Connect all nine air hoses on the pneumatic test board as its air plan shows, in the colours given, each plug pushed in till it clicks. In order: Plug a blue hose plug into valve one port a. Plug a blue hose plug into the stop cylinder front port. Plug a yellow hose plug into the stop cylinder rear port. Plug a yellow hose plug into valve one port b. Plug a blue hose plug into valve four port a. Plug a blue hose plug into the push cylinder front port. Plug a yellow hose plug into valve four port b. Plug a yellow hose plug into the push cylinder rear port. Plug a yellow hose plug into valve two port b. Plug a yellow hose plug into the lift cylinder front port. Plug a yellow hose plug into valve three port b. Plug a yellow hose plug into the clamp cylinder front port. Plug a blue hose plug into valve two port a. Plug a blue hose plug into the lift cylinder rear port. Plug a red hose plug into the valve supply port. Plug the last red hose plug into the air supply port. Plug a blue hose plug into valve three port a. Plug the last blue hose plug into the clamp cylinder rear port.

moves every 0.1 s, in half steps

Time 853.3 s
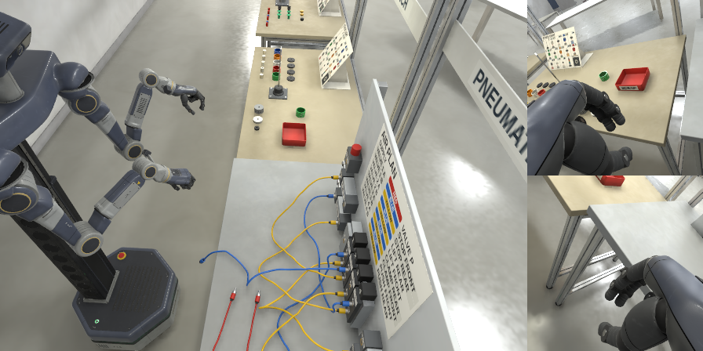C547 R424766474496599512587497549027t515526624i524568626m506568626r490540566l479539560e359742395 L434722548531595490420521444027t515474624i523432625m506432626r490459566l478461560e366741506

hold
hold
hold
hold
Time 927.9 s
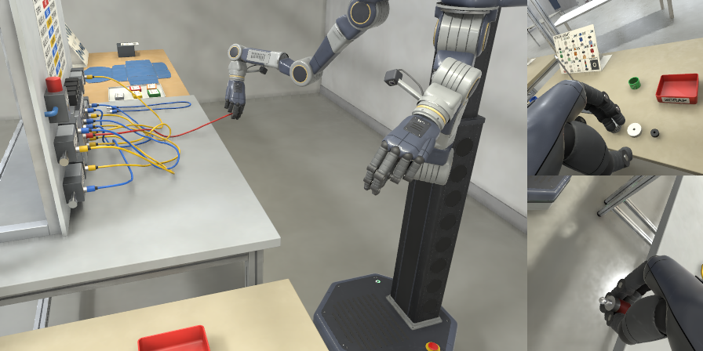C526 R473648684476594525515529405000t515544622i525549625m505548622r490543556l478542551e538596653 L552594439467594498555521581027t515474624i523432625m506432626r490459566l478461560e601613502

Rm500493497
hold
Ri495488494
Rt504518492
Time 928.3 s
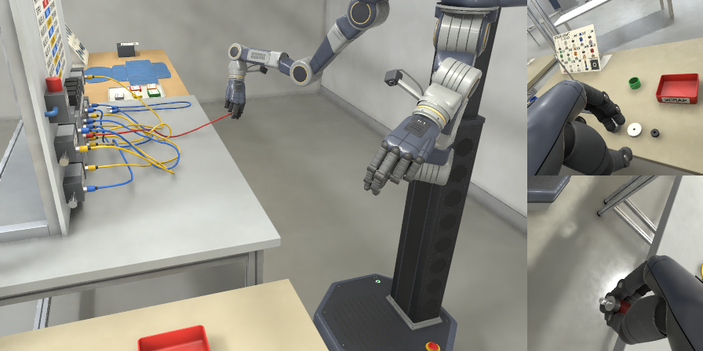C526 R473648684477594525514529405000t515544622i523549625m505548623r490543556l478542551e538596653 L552594439467594498555521581027t515474624i523432625m506432626r490459566l478461560e601613502

R495492503500504500500
R481472511499516503500i497487494
R467454520497524503500
R463444524495530504500
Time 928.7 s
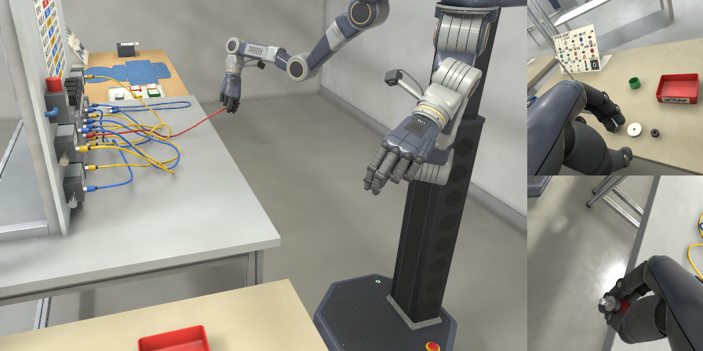C526 R467641687479594527502528404000t516545622i526548624m505548623r490543556l478542551e535592654 L552594439467594498555521581027t515474624i523432625m506432626r490459566l478461560e601613502

R460436523496532506500t503516493i494489495
R461428516495530504500t501510496i495494498m501497498
R464422508495528503500
R470418501495526503500t501509497m501497499
